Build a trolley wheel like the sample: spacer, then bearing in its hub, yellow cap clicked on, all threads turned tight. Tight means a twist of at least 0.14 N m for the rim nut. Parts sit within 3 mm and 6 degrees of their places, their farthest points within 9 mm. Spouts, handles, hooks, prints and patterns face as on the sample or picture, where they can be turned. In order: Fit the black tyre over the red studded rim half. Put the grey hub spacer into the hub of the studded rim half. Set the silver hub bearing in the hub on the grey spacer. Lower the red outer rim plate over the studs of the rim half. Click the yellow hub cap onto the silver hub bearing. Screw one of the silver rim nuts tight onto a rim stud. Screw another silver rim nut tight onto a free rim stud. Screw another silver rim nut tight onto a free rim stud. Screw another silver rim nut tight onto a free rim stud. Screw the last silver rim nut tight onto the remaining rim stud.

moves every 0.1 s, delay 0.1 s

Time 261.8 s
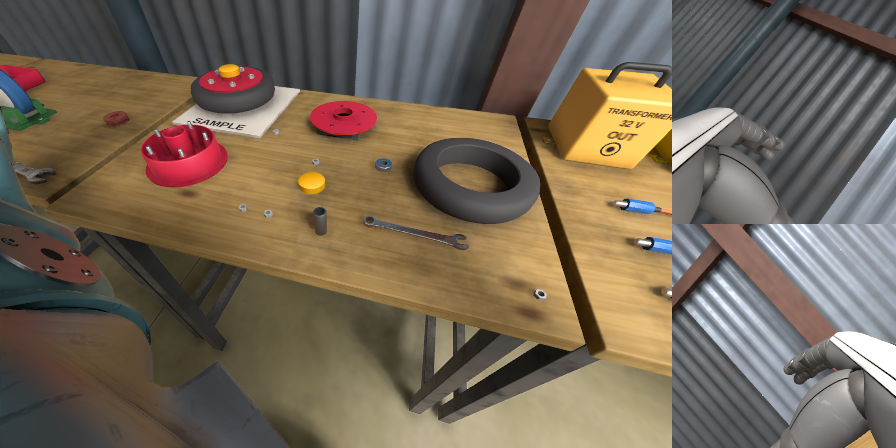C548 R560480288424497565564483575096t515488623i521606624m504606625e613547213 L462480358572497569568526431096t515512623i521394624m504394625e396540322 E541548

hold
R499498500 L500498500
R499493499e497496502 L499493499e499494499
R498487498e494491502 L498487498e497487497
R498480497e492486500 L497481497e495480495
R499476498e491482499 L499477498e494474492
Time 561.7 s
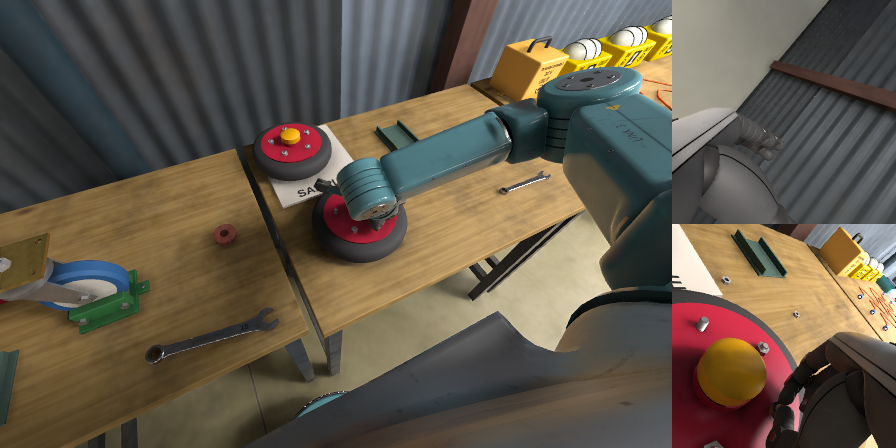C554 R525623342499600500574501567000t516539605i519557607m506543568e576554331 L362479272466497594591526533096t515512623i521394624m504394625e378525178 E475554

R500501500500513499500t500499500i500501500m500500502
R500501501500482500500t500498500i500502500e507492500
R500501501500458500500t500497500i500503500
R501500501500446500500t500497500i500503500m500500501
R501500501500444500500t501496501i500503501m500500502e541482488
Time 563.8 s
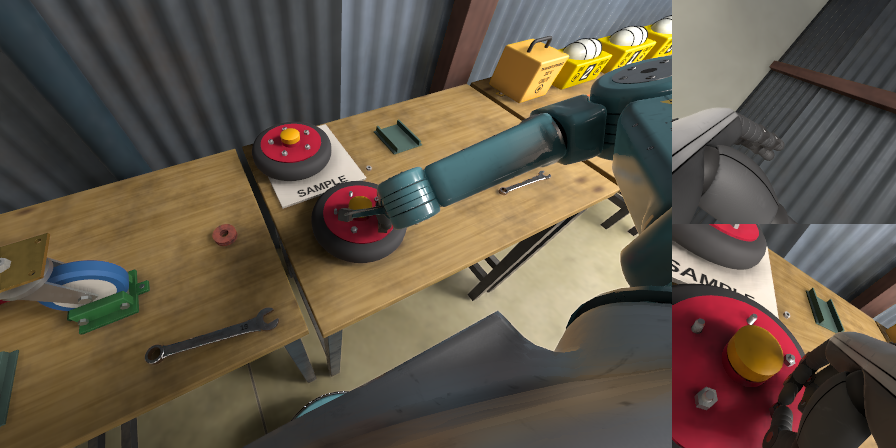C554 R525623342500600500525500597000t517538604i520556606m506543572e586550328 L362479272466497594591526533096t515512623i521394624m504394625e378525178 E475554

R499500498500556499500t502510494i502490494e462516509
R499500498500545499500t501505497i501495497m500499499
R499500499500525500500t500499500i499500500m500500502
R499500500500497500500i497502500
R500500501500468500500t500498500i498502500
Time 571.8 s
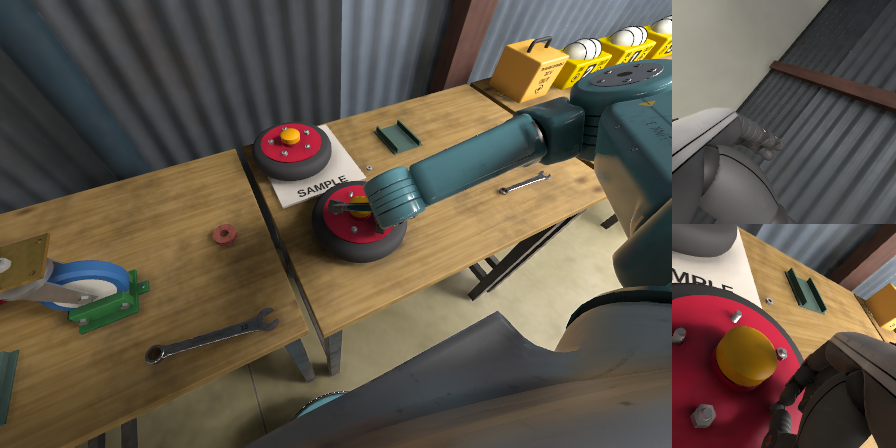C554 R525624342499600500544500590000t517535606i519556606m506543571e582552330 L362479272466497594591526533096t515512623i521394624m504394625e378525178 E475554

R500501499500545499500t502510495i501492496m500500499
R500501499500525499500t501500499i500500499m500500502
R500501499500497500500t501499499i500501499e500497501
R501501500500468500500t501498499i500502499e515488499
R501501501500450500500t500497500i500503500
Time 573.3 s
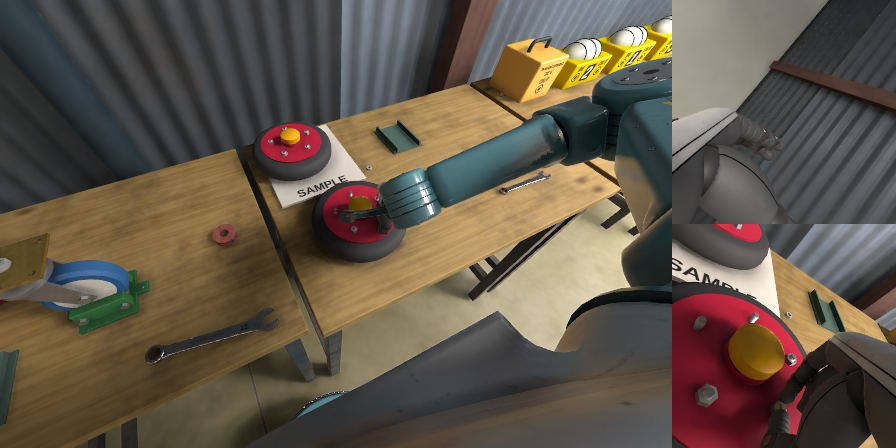C554 R525624342500600500524500597001t518535606i519559607m507543574e587550328 L362479272466497594591526533096t515512623i521394624m504394625e378525178 E475554

R499500500500558499500t502521487m500500497
R499500499500546499500t501511494i502490494m500500499e472514505
R500500500500526499500t501500499i501500499m500500501
R500500500500497500500t500499499i500501499m500500502
R500500501500468500500t500498499i499502499
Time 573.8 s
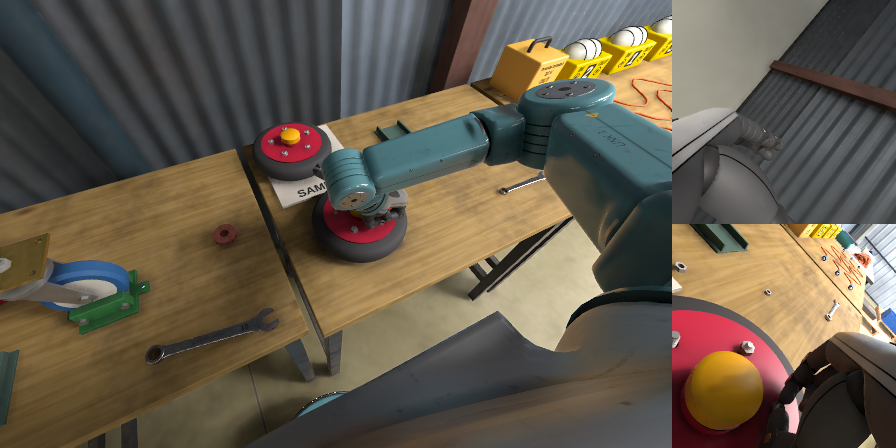C554 R525624342500600500587500549001t519535606i519558608m507543570e571557332 L362480272466498594591526533096t515512623i521394624m504394625e378525178 E475554

R500500502500450500500t500498500i500502500e528484495
R501500501500444500500
R501500501500444501500i500501500
R500500501500443501500m500500501e548484479
R500500501500455500500t499499500i499501500m500500502
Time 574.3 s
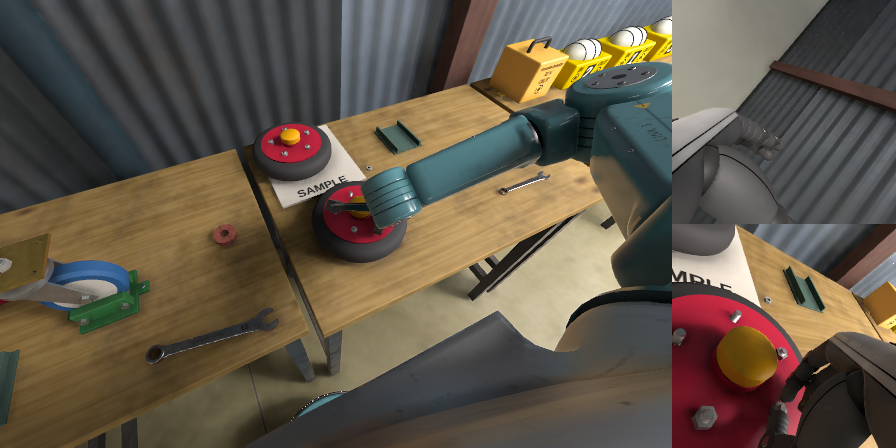C554 R525624343500600500527500596004t518533606i519561607m507543572e586551328 L362480272466497594591526533096t515512623i521394624m504394625e378525178 E475554

R500500500500477500500i499501501
hold
hold
R500500500
Rt500502501i500497500
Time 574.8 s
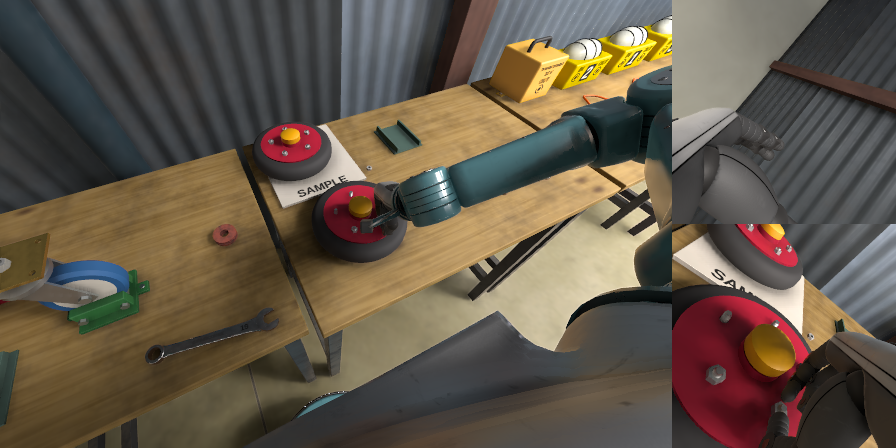C554 R525624343500600500486500599005t518532606i518562608m507543574e596547323 L362479272466497594591526533096t515512623i521394624m504394625e378525178 E475554

R500500500500503500500t500504501i501495500
R500500501500505500500
R499500501500504500500t500503500i501495500
R500500501500502500500t500502498i500497498
R500501500500501500500t502510493i502489493m500500498
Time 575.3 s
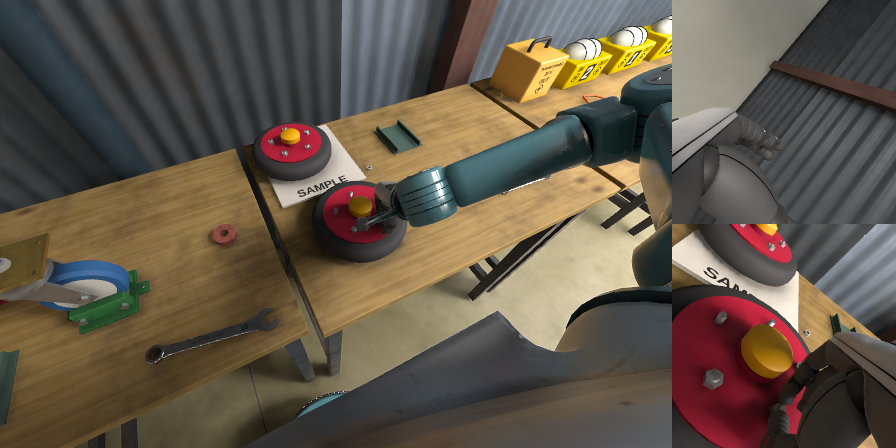C554 R525624343500600500491500600001t517534607i519558609m507543574e595548324 L362479272466497594591526533096t515512623i521394624m504394625e378525178 E475554

R500501500500501500500t503518487i504483487m500500497
R500500500500501500500t503521486i504481486m500500497
Rt503522486i504480486m500500497
Rm500500497
R500500500500501500500m500500497
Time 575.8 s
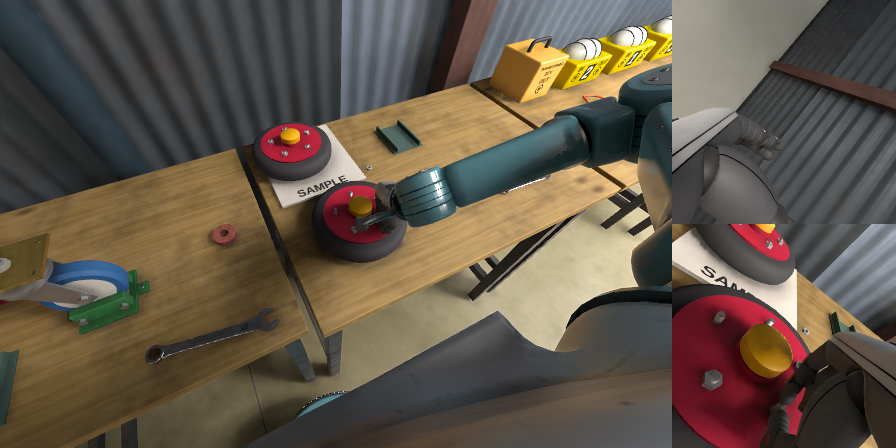C554 R525624343500600500493500600001t518534607i519558608m507543570e594548324 L362479272466497594591526533096t515512623i521394624m504394625e378525178 E475554

Rm500500497
hold
Rt503522485m500500497
hold
R500500500500501500500
Rm500501498
hold
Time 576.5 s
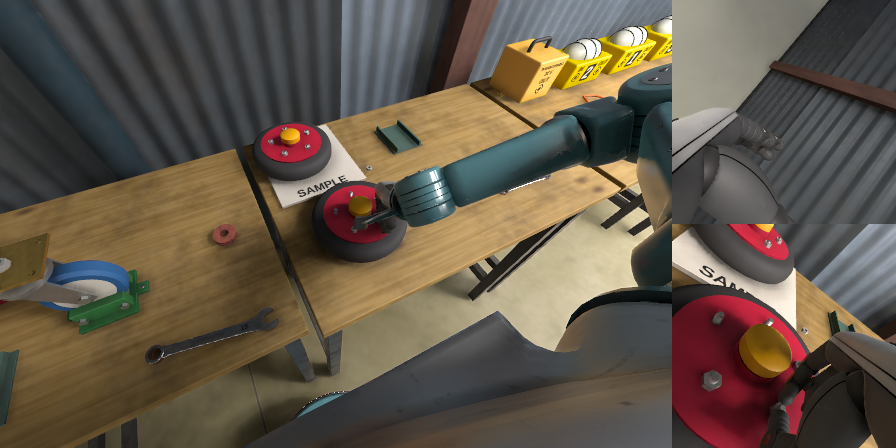C554 R525624343500600500494500600001t518534607i519558608m507543565e594548324 L362479272466497594591526533096t515512623i521394624m504394625e378525178 E475554

hold
hold
R500501500500515500500
R500501499500529500500e473506514
R500501499500535500500
R500501499500536500500
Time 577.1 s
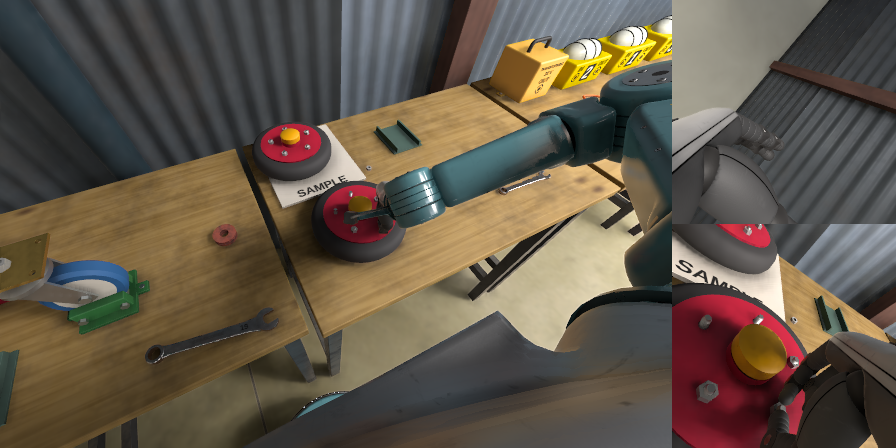C554 R525624343500600500514500599001t518535607i519558608m507544563e589549327 L362479272466497594591526533096t515512623i521394624m504394625e378525178 E475554

R500501499500536500500
R500501499500536499500e472510508
R500501499500536499500
R500501499500534500500
R501501499500522500500
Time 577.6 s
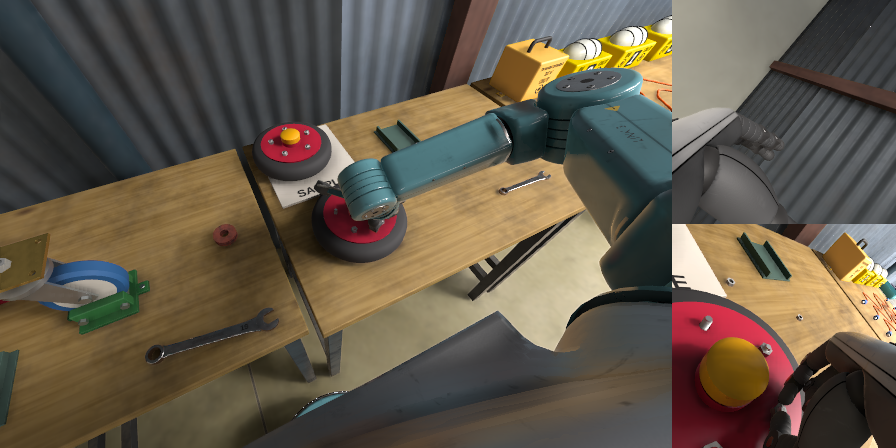C554 R525624342500600500570500572002t515535607i519558608m507544563e575555331 L362479272466497594591526533096t515512623i521394624m504394625e378525178 E475554

hold
hold
hold
R500501500t504512493i501488493
R500501500500500500500t499500500i500499500
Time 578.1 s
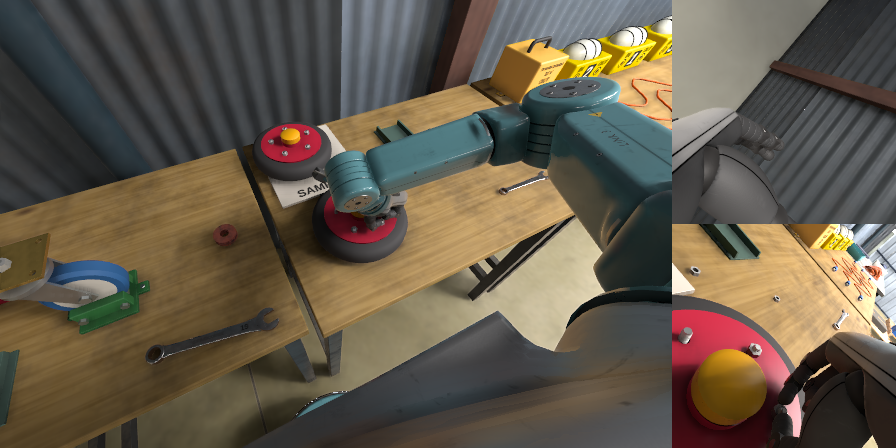C554 R525624342500600500582500557002t514534607i519558609m507544563e573557332 L362480272466497594591526533096t515512623i521394624m504394625e378525178 E475554

R500501499500499500500t501499500i501501500
R500501499500498500500t501498500i501502500
R500500500t500497500i500503500
R500500501500499500500t500496500i500503500
R500500500500499500500t501496500i499505500m500499504
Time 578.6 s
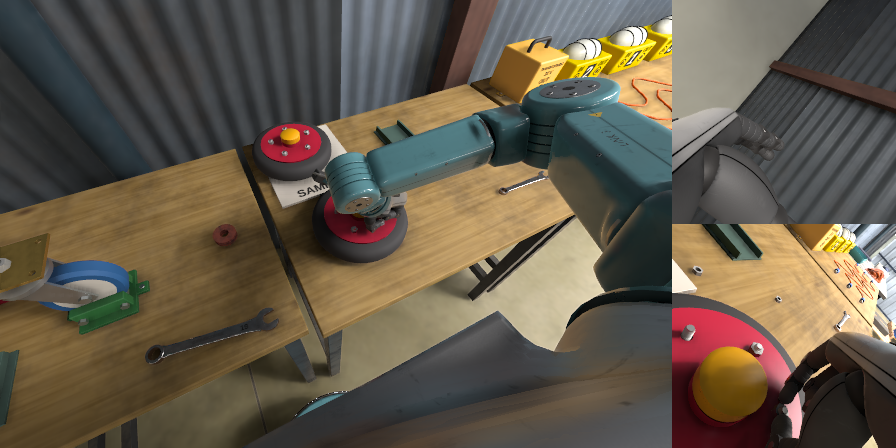C554 R525624342500600500581500559005t514532607i519560609m507544563e573557332 L362479272466497594591526533096t515512623i521394624m504394625e378525178 E475554

R500500500t503498499i499504499m500500506
Rm500501507
Rt503500500m500500506
Rm500500505
R500500500500497500500t501502499i500498499
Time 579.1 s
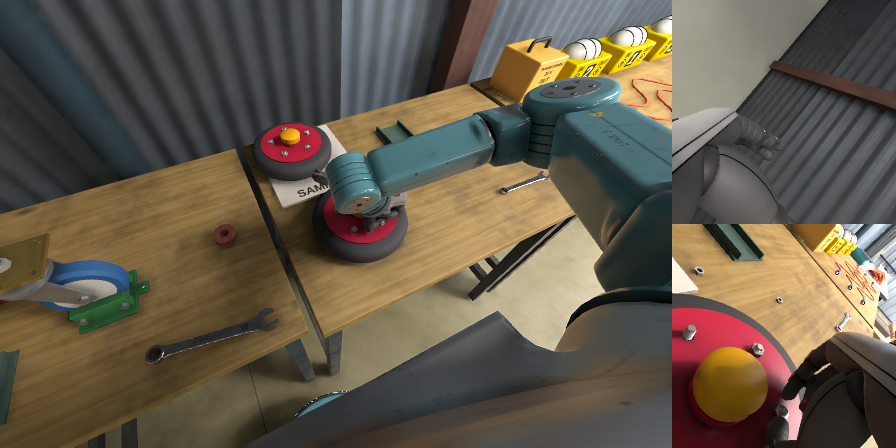C554 R525624342500600500580500559010t516529606i518564608m507544570e573557332 L362479272466497594591526533096t515512623i521394624m504394625e378525178 E475554

R500500499500491500500t501508497i501492497m499500500
R500500499500487500500t500502499i500498499m499500501
R501499500500486500500t501508497i501493497m500500499
R501500500500485500500t500498502i499503502m500500502e508492499
R500500500500485500500
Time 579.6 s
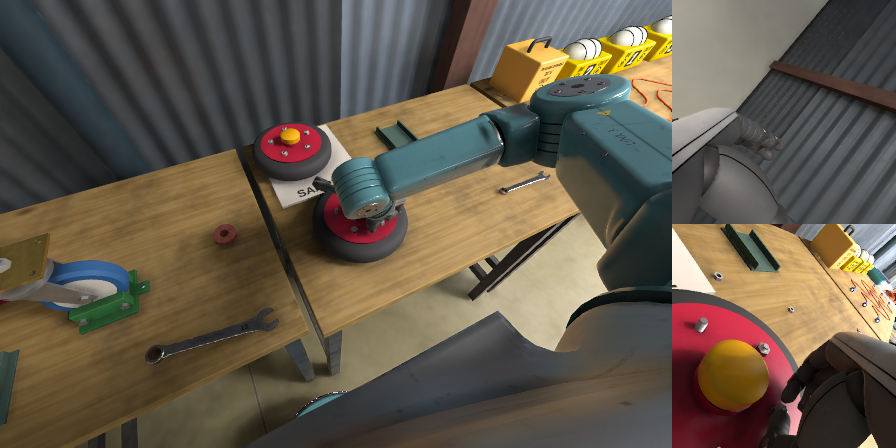C554 R525624342500600500570500571003t518534605i518560606m506544573e575556331 L362479272466497594591526533096t515512623i521394624m504394625e378525178 E475554

R500500500500488500500t500495502i500498502
R500501501500493500500t500497501
hold
Ri501495500
Ri501495500
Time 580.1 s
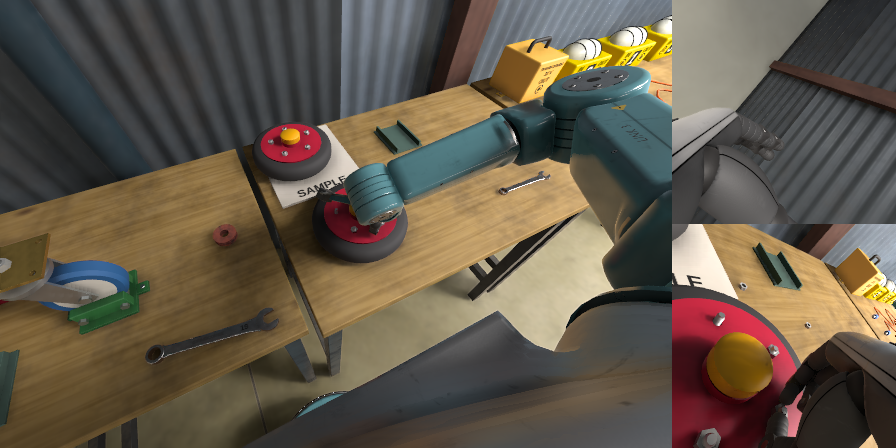C554 R525624342500600500557500582004t518531606i519557608m506544574e578554331 L362480272466497594591526533096t515512623i521394624m504394625e378525178 E475554

Rt500502499i500499499
R499500499t501509496i501493495m500500498
R499500499500501500500t502516492i503487490m500500497
Rt502521488i504481486
Ri505480485m500500497
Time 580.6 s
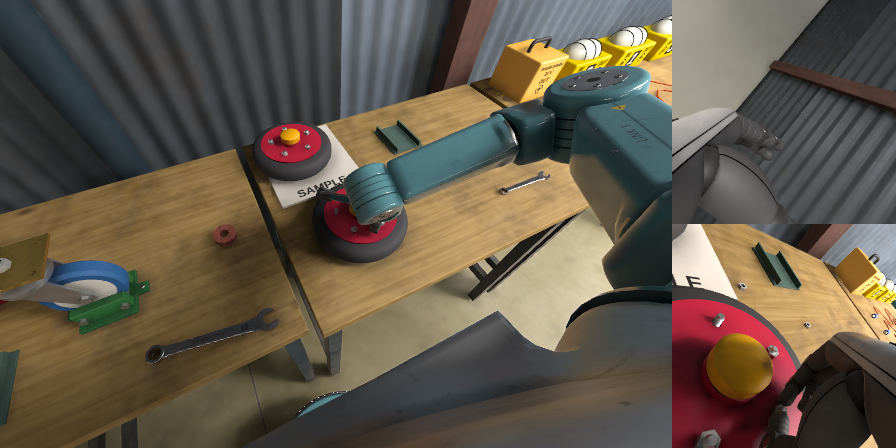C554 R525624342500600500557500582002t518533606i518557608m506544572e578554331 L362480272466497594591526533096t515512623i521394624m504394625e378525178 E475554

Rt503522486i505478484m500500497
R500500500500501500500m500500497
Rm500500497
hold
Rm500500497
R500501500500501500500
Rm500500497
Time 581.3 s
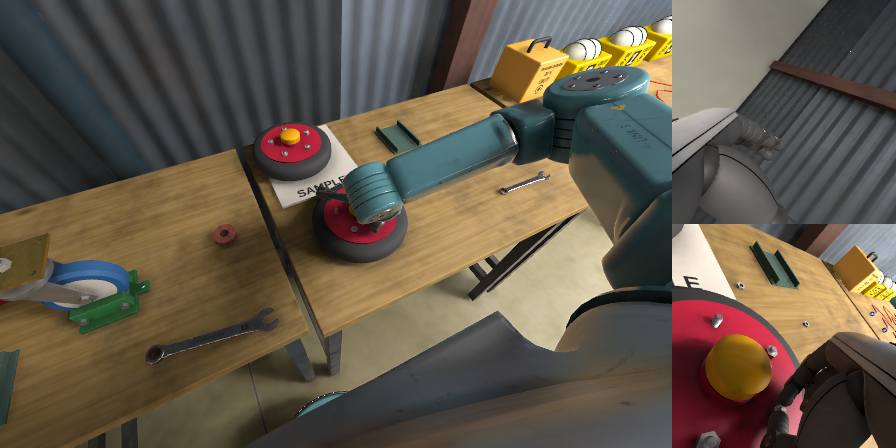C554 R525624342500600500558500581002t518534607i519557609m506544567e578554331 L362480272466497594591526533096t515512623i521394624m504394625e378525178 E475554

hold
Rm500501498
hold
hold
R500501500500511500500
R500501499500521500500
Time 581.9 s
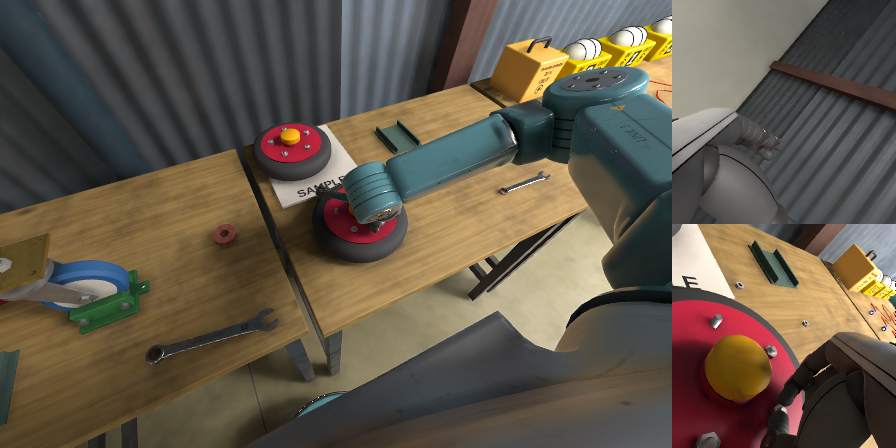C554 R525624342500600500560500580002t517534607i519557609m506545564e578554331 L362480272466497594591526533096t515512623i521394624m504394625e378525178 E475554

R500501499500525500500
R500501499500524500500
R500501499500516500500e491503502
hold
hold
